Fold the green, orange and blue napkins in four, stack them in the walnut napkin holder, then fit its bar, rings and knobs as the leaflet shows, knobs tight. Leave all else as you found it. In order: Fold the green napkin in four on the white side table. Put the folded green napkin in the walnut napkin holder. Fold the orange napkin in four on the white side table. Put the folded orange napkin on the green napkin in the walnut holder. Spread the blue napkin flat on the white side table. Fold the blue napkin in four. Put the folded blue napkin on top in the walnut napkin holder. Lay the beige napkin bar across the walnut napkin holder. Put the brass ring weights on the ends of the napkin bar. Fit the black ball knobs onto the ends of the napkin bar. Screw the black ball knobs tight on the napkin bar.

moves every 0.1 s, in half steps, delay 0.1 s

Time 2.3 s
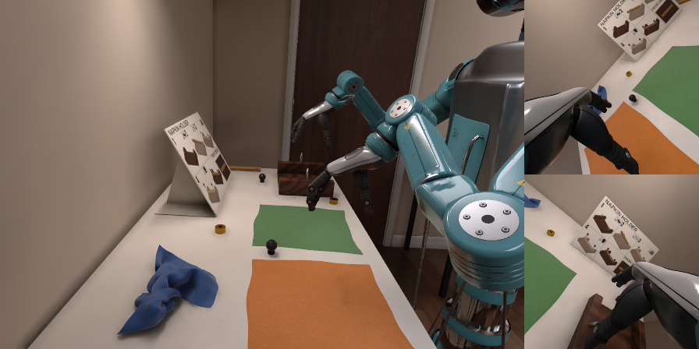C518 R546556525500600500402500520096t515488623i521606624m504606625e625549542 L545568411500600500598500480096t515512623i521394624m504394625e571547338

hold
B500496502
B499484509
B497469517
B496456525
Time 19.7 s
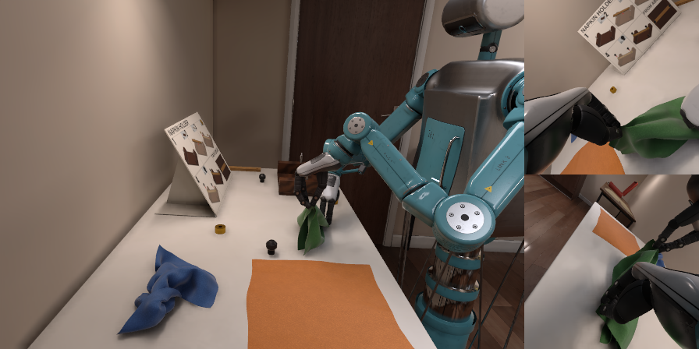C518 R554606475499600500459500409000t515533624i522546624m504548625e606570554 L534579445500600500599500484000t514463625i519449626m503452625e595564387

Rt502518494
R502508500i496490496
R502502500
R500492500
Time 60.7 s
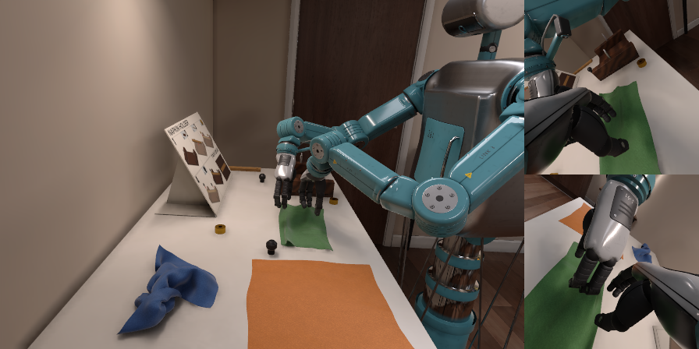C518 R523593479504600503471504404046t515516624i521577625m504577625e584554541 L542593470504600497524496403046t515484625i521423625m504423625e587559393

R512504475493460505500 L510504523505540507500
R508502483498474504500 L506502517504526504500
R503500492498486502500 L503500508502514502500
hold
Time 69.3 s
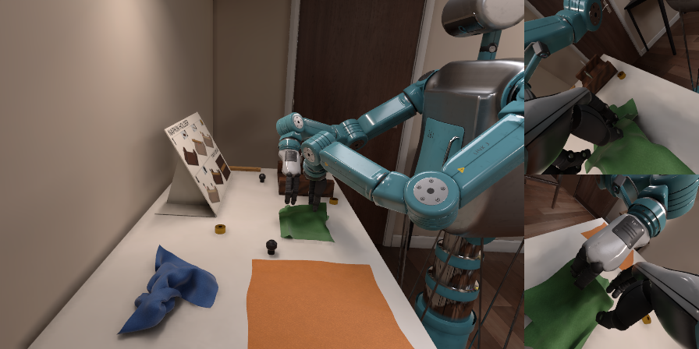C518 R526588480500600500492500400038t515520624i521573625m504573625e584553543 L544593473500600500492500400000t515464625i522450625m505451626e585557397

R509484595 L488484497
R515488588 L482478496500500504500
R521492574 L474472497499500506500
R529496555 L464468496499500508500
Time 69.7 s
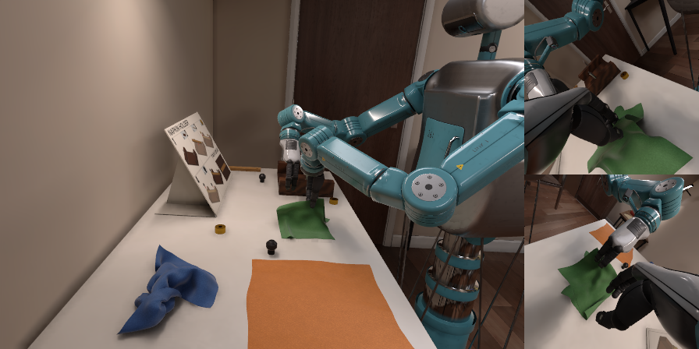C518 R529585499499600500492500400038t515520624i521573625m504573625e588552556 L541589472499600500492500400000t515464625i522450625m505451626e583555397

R535500536 L452466497501500512500
R536502520 L442468500500500516500
R533506509 L436476500500500516500
R530508505 L434486500500500518500
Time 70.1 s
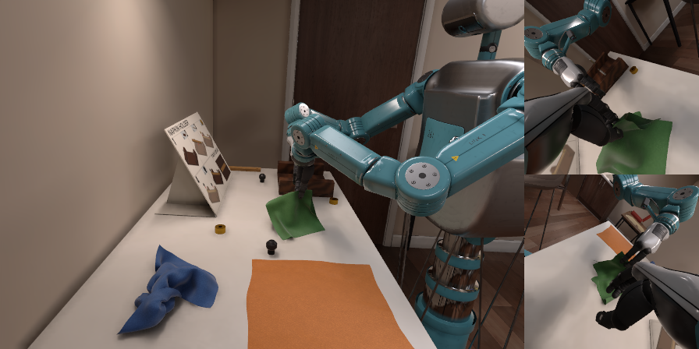C518 R536584508499600500492500400038t515520624i521573625m504573625e594554565 L531582472491600500492499400000t515464625i522450625m505451626e579550399

R524508498 L432498501500500518500
R519506496 L434514502500500518500
R513508493 L436526502500500518500
R509506491 L440536500500500518500
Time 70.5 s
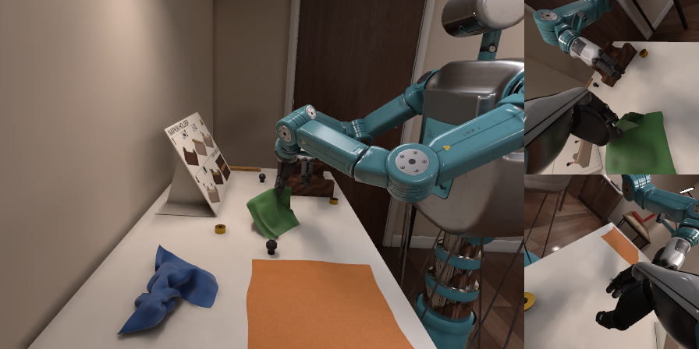C518 R541586508500600500492500400038t515520624i521573625m504573625e598556567 L516582472479598501492499400000t515464625i522450625m505451626e575545404

R505506490 L444544500500500516500
R503506490 L452550501501500514500
R503506490 L460548502501500514500
R501504492 L472540501499500510500
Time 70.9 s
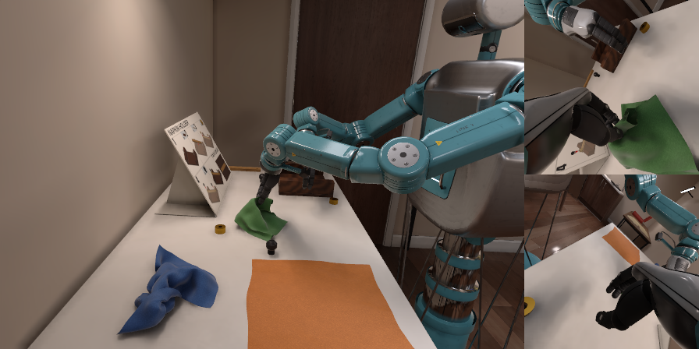C518 R542587506500600500492500400038t515520624i521573625m504573625e599557567 L504591472468595501492498400000t515464625i522450625m505451626e574544411

R501502494 L482528500499500506500
L490516499500500504500
hold
R500502500
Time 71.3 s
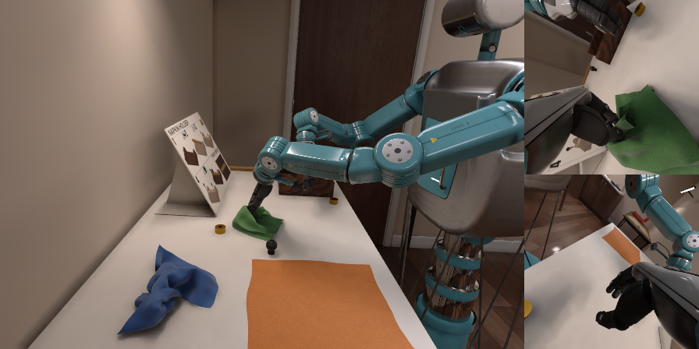C518 R543588505500600500492500400038t515520624i521573625m504573625e599557566 L499597472463593501492498400000t515464625i522450625m505451626e574543416

hold
hold
Rt500503500i500498500 Lt502482494i498507497m500505497
Rt501508499i500495499m500498500 Lt501495498i499496500m499494499
Rt500503500i500498500m500499500 L498500502t500508500i500483501m499483500
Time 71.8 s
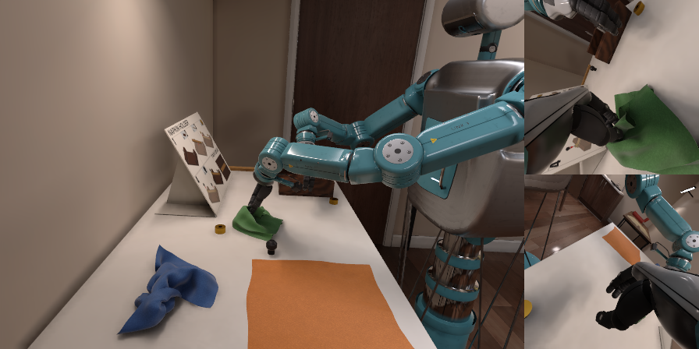C518 R543588505500600500492500400038t515520624i521573625m504573625e599557566 L499597472463593501492498400000t515464625i522450625m505450626e574543416

Rt500508499i500495499m500497500 Lt500514499i500480500m500477501
Rt499497500i500502500m500499500 L500500502t500516500i499482500m500483500
Ri500502500 Lt500509500i499491500m500492499
hold
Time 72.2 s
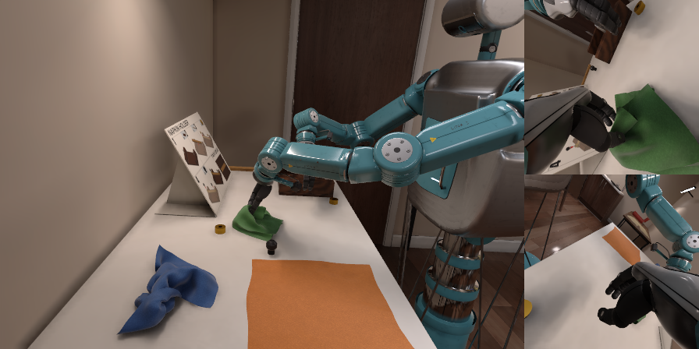C518 R543588505500600500492500400028t515527624i521568625m504571625e599557566 L499597473463593501492498400029t515474624i521432625m504430626e574543416

hold
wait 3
L500502500
L500504500
R498500500500502500500
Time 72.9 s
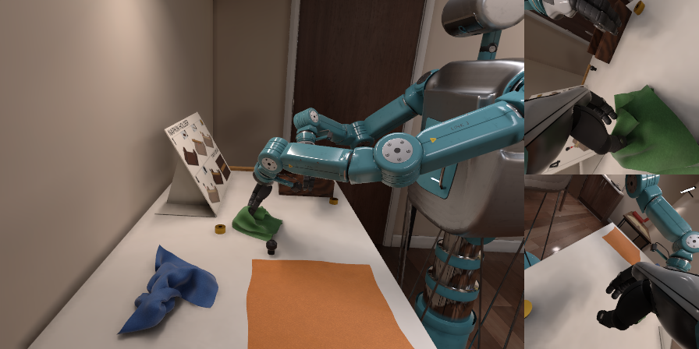C518 R543588505500600500492500400034t515522624i521571625m504571625e599557566 L499598472463593501492498400034t515478624i521428626m504429625e574543416

R490500501500506500500 L502498500
R480500500500512500500 L504488498
R466500497500518500500 L508480497500496498500
R454500494500524500500 L511474493502492496500
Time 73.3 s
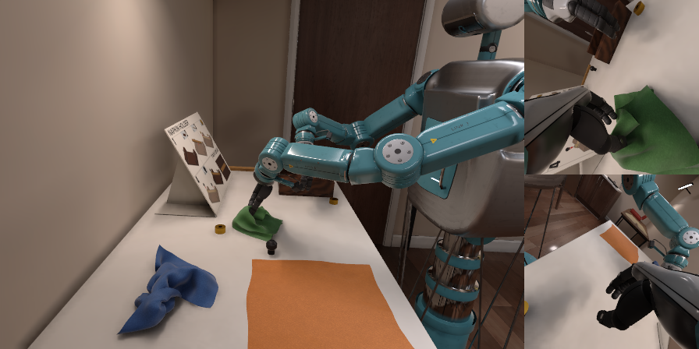C518 R540588505500600500485500401034t515522624i521571625m504571625e597557565 L499596472463593501492498400034t515478624i521428626m504429625e574544414

R449502491500528500500 L509472487503484490500
R445504487500526500500 L508476479506474482500
R446504481500524502500 L507482473506464477500
R446506473500522502500 L505488466507458471500
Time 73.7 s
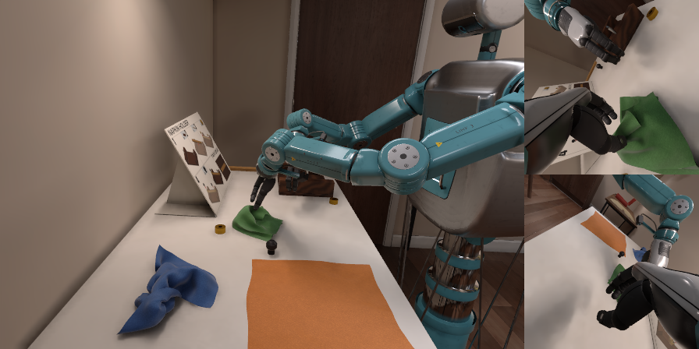C518 R530588503501600500469500405034t515522624i521571625m504571625e594556561 L501591470470595499504500400034t515478624i521428626m504429625e575545410

R449506469500520502500 L506492464509454471500
R449508469500518502500 L506494464509450473500
R449510465500518502500 L506502464508448477500
R448512459500520500500 L507508467506448482500e516518463
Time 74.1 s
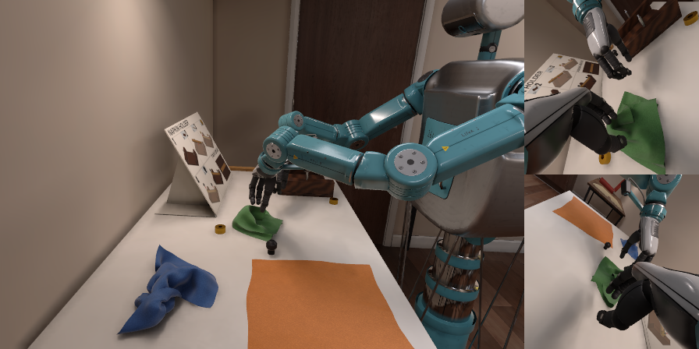C518 R518590497500600500455500411034t515522624i521571625m504571625e588555552 L503589462491600498537502407034t515478624i521428626m504429625e576546404

R450512457500518500500 L509514471505450488500e520522464
R456512457500516502500 L508516477502454496500
R465510466502512502500 L508516483500462498500
R476508476500508502500 L507512489500474500500
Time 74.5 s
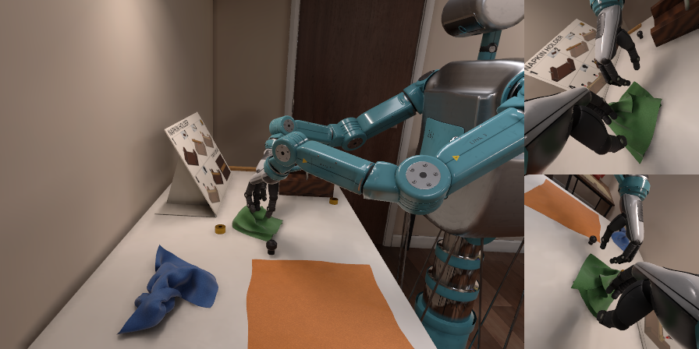C518 R508592488501600500444500417034t515522624i521571625m504571625e582551541 L505592456500600500568500427034t515478624i521428626m504429625e579551397

R485504486500504502500 L505506494500484500500
L500502496
hold
hold
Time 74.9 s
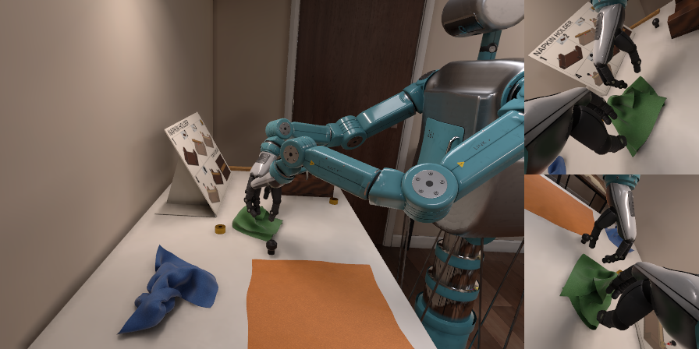C518 R504594485500600500441500419034t515522624i521571625m504571625e581550537 L506593454500600500577500437034t515478624i521428626m504429625e581553396

hold
R500500500500508500500 L500502500
R500502502500516500500 L502504500
R500506504500528500500 L502506502
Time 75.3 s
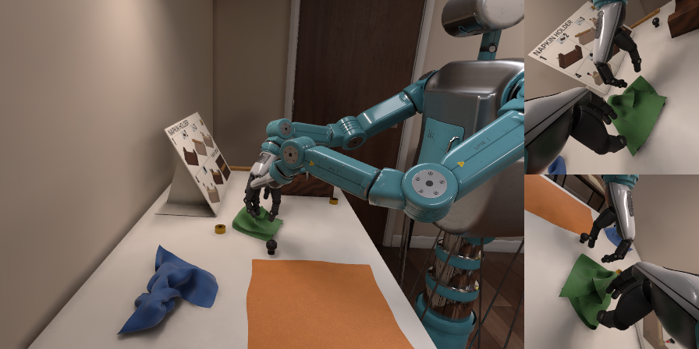C518 R504594485500600500438500422034t515522624i521571625m504571625e581550537 L506594454500600500577500437034t515478624i521428626m504429625e581553396

R499506506500540500500 L500506500
R497508506500550500500 L500508500
R497510508500556500500 L500510500
R499510506500558500500 L500510500
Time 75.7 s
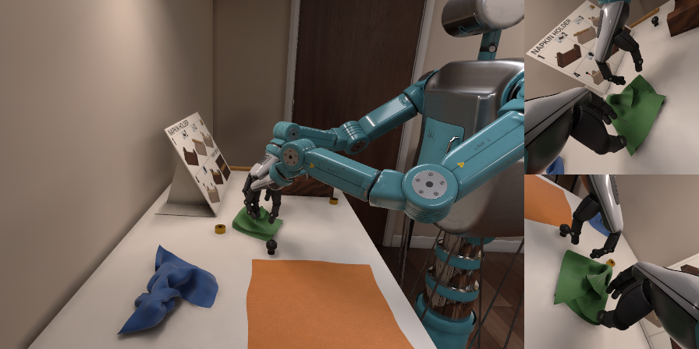C518 R504595487500600500417500445034t515522624i521571625m504571625e584554538 L506595454500600500577500437034t515478624i521428626m504429625e582554396

R499510508500560500500 L500510500
R499516508500556500500 L500516500
R499522506500548500500 L500522500
R500530504502536500500 L500530500
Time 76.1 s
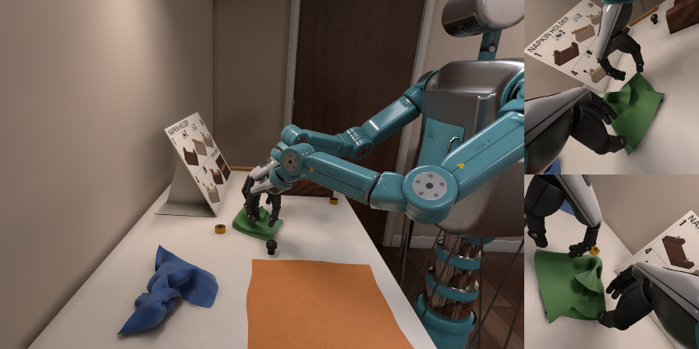C518 R504598488500600500401500483034t515522624i521571625m504571625e587559534 L506598454500600500577500437034t515478624i521428626m504429625e582554396

R500534502502524500500 L500534502
R500534502500512500500 L500534500
R500530500500504500500 L500528500
R500522500 L500520500
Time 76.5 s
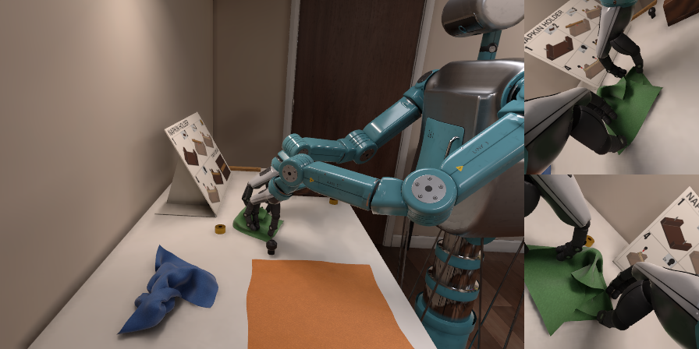C518 R504605489500600500400500499034t515522624i521571625m504571625e589560530 L506605454500600500577500437034t515478624i521428626m504429625e583556398

R500512500500500500500 L500512500
Rt501500501
L500510498498500498500m500499501
Ri500501501
hold
Rt501500500 Li501499500
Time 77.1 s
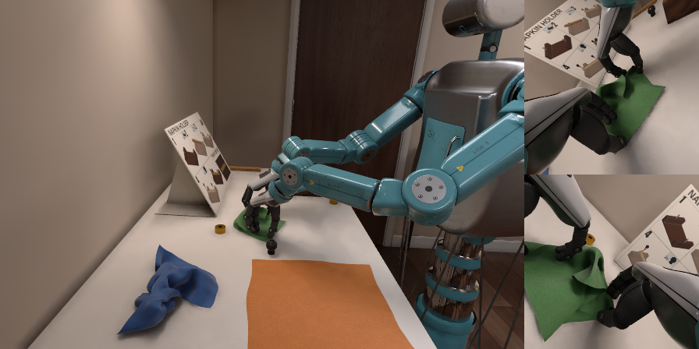C518 R504606489500600500400500499033t514522625i521571625m504571625e589561529 L506606454499600500577500437034t515478624i521429626m504429625e584556399

Rt501506500i500496500m500496500 Lt500495500i500505500m500504501
Ri500495500 Lm500504500
Ri500495500m500495500 Lt500495500i500505500m500505500
Rt500505500i500495500m500495500 Lt500495500i500506500m500505500
Rt500505500i500495500 Lt500495500i500506500m500505500
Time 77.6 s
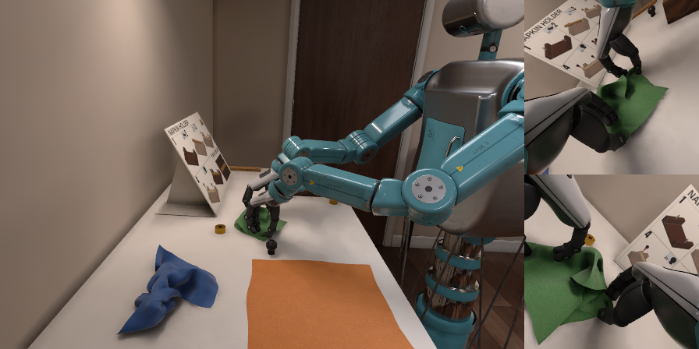C518 R504606489500600500400500499025t515527625i521566625m504566625e589561529 L506606455499600500577500437026t515474624i521433626m504434625e584556399

Rt500505500i500495500m500495500 Lt500495500i500506500m500505500
Rt500505500i500495500m500495500 Lt500495500i500506500m500505500
Rt500506500i500495500 Lt500495500i500506500m500505500
Rt500506500i500495500m500495500 Lt500494500i500507500m500505500
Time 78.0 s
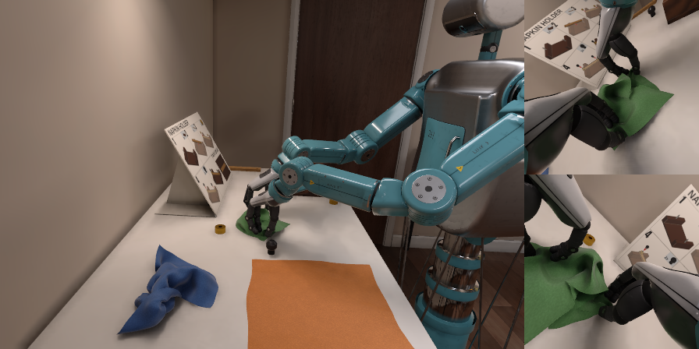C518 R504606489500600500400500499016t515530625i521562625m504561625e589561529 L506606455500600500577500437017t515470625i521438626m504439625e584556399

Rt500506500i500494500m500495500 Lt500494500i500507500m500506500
Rt501506500i500494500m500495500 Lt500493500i500507500m500506500
Rt501507500i500494500m500495500 Lt501493500i500508499m500506500
Rt501507499i500494499m500495500 Lt501493499i500508498m500506499
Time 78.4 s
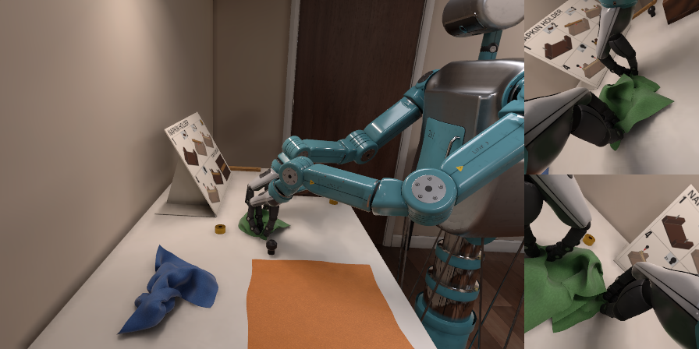C518 R504606489500600500400500499005t514536625i521556626m504556625e589561529 L506606455499600500577501437005t514465625i521445626m504445626e583556399

Rt500503499i500493499m500495500 Lt501497499m500507499
Ri500493498m500495500 Lt501489497i500507498m500504499
Rm500494499 Lt502482494i499510496m501505497
Rt501511497m500498498 Lt502476491i498513494m501506496
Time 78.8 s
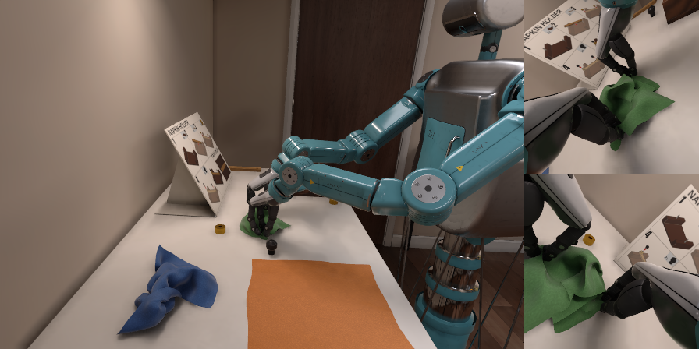C518 R503606489500600500400500499000t515537625i521551626m504552626e589561529 L506606455499600500577500436001t515465626i521450625m504448626e583556399

Rt502518495i499492497m500496497 Lt502476492
Rt502523492i498489495m500495496
hold
Rt502522492i498488495
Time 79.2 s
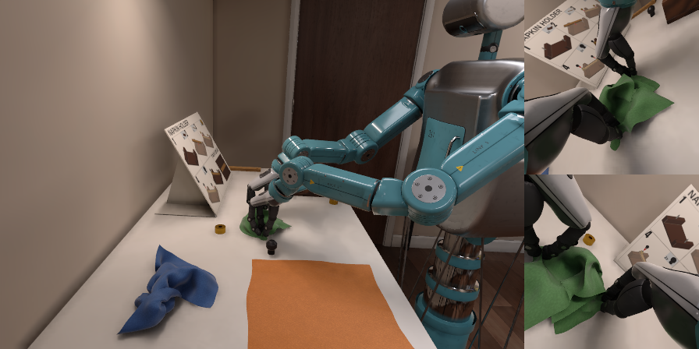C518 R504606488500600500400500499000t514538625i520552626m503553626e589561529 L506606455500600500577500437000t513463625i518449625m504447626e583556399

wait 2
R500506502 L500504498
R500498504 L500496498
R502482504 L500480498500502498500
R506464503500498500500 L502464496500504500500
R514446503500494500500 L511448495500510500500
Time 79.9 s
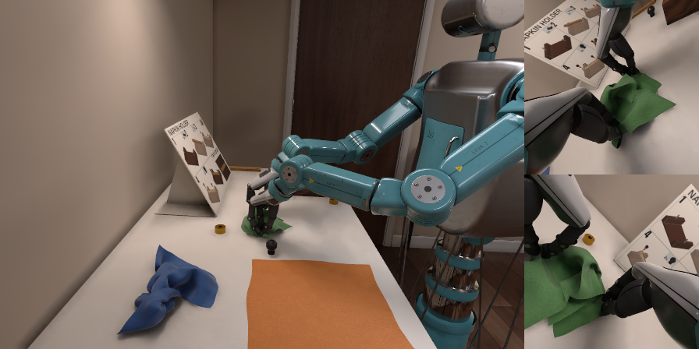C518 R504604489501600500400501499000t514538625i520552626m503553626e589561530 L506604454501600499577499436000t513463625i518449625m504448625e583556398

R522440506500490500500 L517440496500516500500
R533436509500486500500 L521436494500524500500
R541434512500484500500e499492550 L525434490500532500500
R545434514500482500500e494484560 L531434489502534500500
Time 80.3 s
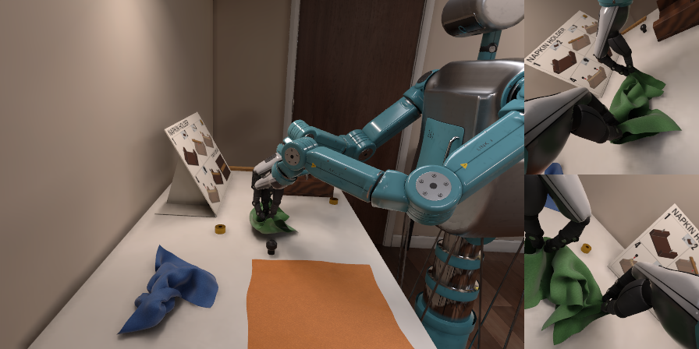C518 R508592490500600500400500492000t514538625i520552626m503553626e589561535 L509592453500600499569500428000t513463625i518449626m504448625e582553393

R549436515500480498500e499486552 L533434489502536498500
R555442511500480498500e504494541 L539442490500536498500
R561448510500480498500 L543448490500536500500
R568458507500480498500 L551456493500536498500
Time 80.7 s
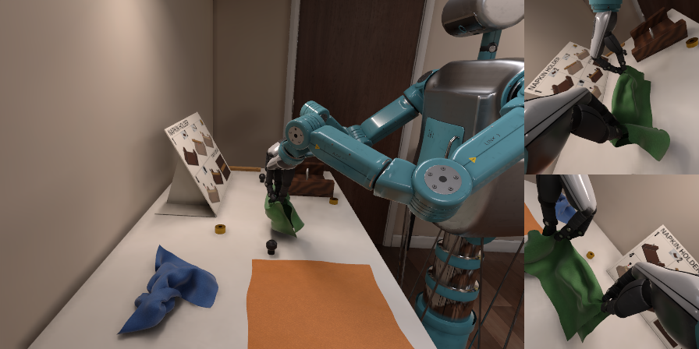C518 R519578493499600500402499479000t514538625i520552626m503553626e590559546 L517578451500600500548500412000t514463625i518449626m504448625e581548387

R572464505500480498500 L557462494500536498500
R576468505500478498500 L561468492500536498500
R578470506500478498500 L561472492500536498500
R570474503500482498500 L555476493500532498500
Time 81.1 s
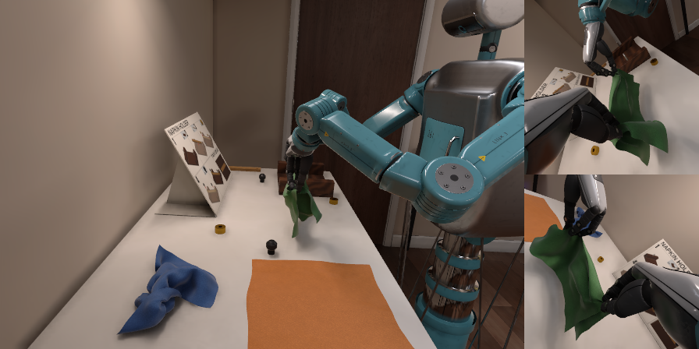C518 R534570494499600500407499464000t515538625i520552626m503553626e593560553 L528570449499600500523500403000t514462625i518449626m504448625e582547382

R560480502500484498500 L547480497500526498500
R542486502500488498500 L534486497498520498500
R526490503500494498500 L522492498498512500500
R512496501500496498500 L510496499500506500500
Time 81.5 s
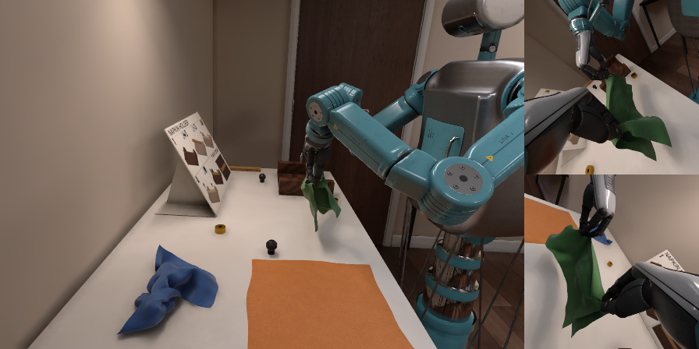C518 R547565495499600500411499453000t515538625i520552626m503552626e596561557 L538565448500600500504500400000t514462625i518449626m504448625e583546379

R504500500
L500500500500500498500
L500500500
hold
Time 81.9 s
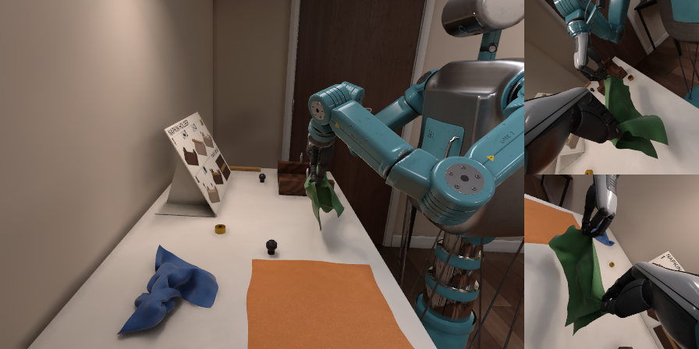C518 R549565495500600500412500452000t515538625i520552626m503552626e596561557 L540564448500600500501500400000t514462625i518449626m504448625e583546379

hold
hold
hold
hold
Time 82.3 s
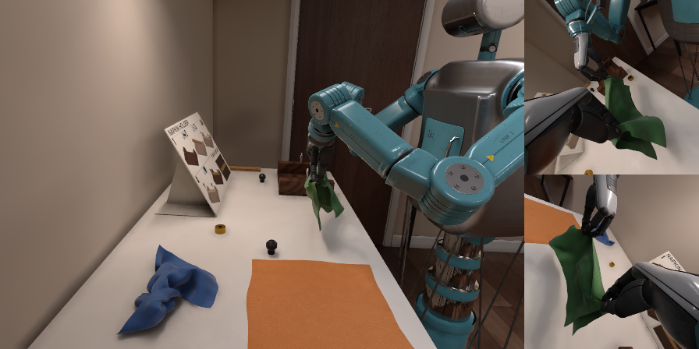C518 R549565495500600500412500452000t515538625i520552626m503552626e596561557 L540564448500600500501500400000t514462625i518449626m504448625e583546379

hold
hold
hold
hold
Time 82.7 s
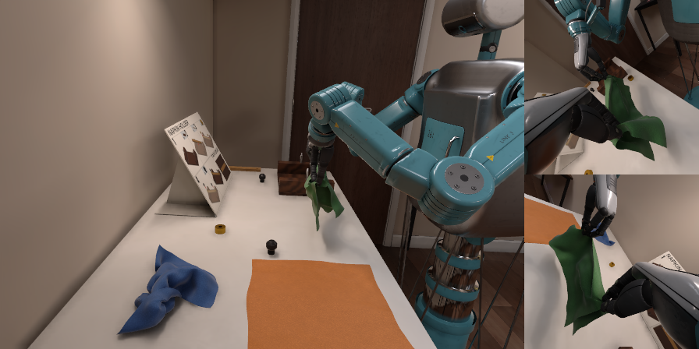C518 R549565495500600500412500452000t515538625i520552626m503552626e596561557 L540564448500600500501500400000t514462625i518449626m504448625e583546379

hold
hold
hold
hold
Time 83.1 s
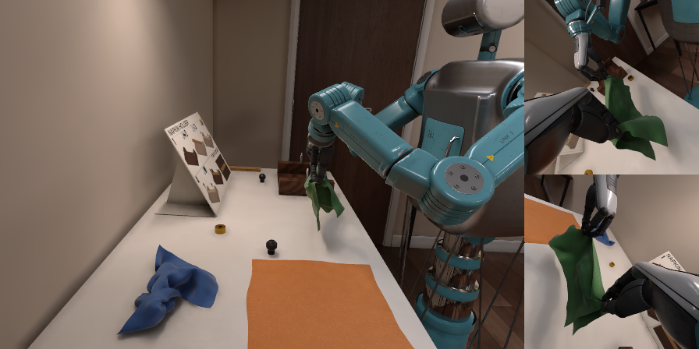C518 R549565495500600500412500452000t515538625i520552626m503552626e596561557 L540564448500600500501500400000t514462625i518449626m504448625e583546379

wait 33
R500508500500502500500 L500510500
R500518500500504500500 L500520500
R500532502500506500500 L500536500
R496542504500508502500 L498548500
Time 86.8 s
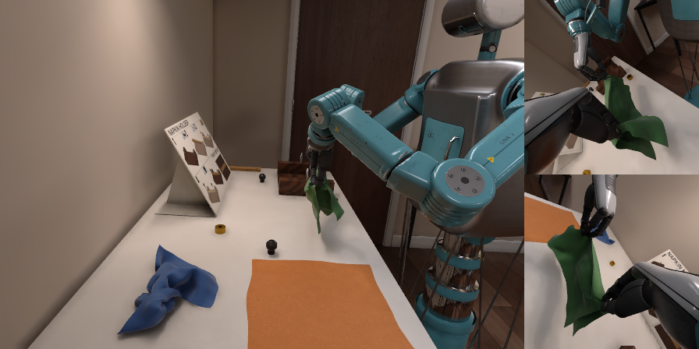C518 R549567495500600500411500454000t515538625i520552626m503552626e597561557 L540567448500600500501500400000t514462625i518449626m504448625e583547379

R490550503500510502500 L496558500500500502500
R480552502500512504500 L494562501500500504500
R468546503499514506500 L490558501499500506500
R459542504499516508500 L488550503501500510500
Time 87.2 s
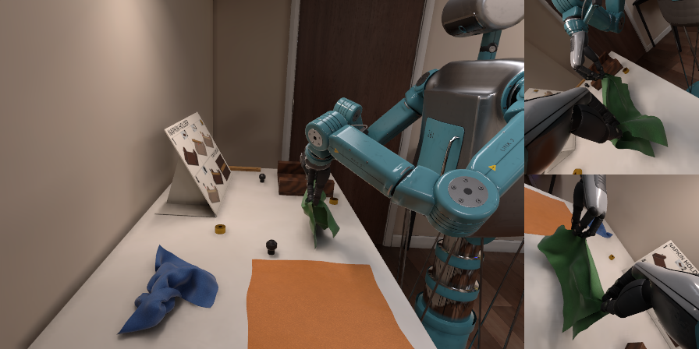C518 R545578495498600500408498461000t515538625i520552626m503552626e602565558 L539580448499600500501500400000t514462625i518449626m504448625e587551379

R455540504499516514500 L484544502501500514500
R457542504498516518500 L482540502500500518500
R461544504500514520500 L480534504500500520500
R466548503500512522500 L481532504500500520500
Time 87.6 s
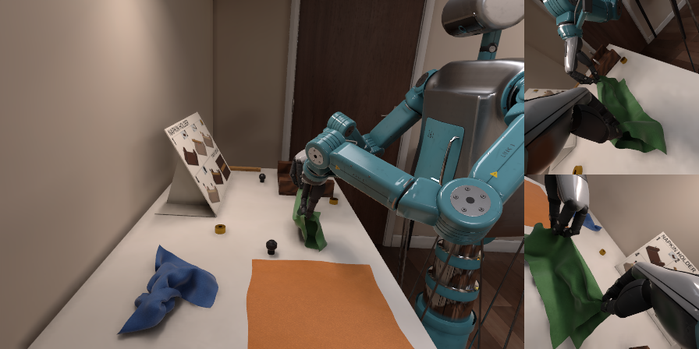C518 R536586496488599500405489472000t515538625i520552626m503552626e606568557 L535589449488599500501500400000t514462625i518449626m504448625e590555379

R470550501498510522500 L482532502500500520500
R476550500498508518500 L484532502500500518500
R482546498498506516500 L486528503501500514500
R486540501499506512500 L490524503501500512500
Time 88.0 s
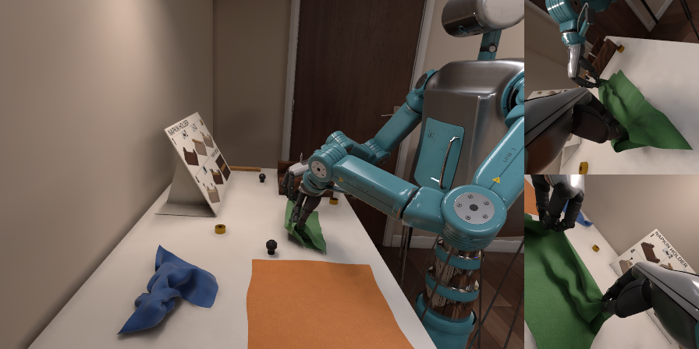C518 R529597497475597501405476479000t515538625i520552626m503552626e611572555 L530596449474597500501501400000t514462625i518449626m504448625e593558379

R490530501499504508500 L492516501501500508500
R494518499499502506500 L494510499499500506500
R498508500
hold
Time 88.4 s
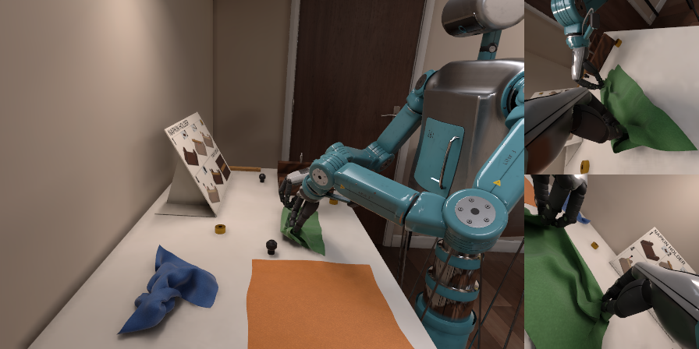C518 R527602497469595501406470481000t515538625i520552626m503552626e615574553 L528599450469595500501501400000t514462625i518449626m504448625e594560380

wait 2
Rt502518493i500490495m501495497
R498500500t501504497i501502499m501505499
Rt501489499i501516500m501512499
Rt500483500i500518501m501517500
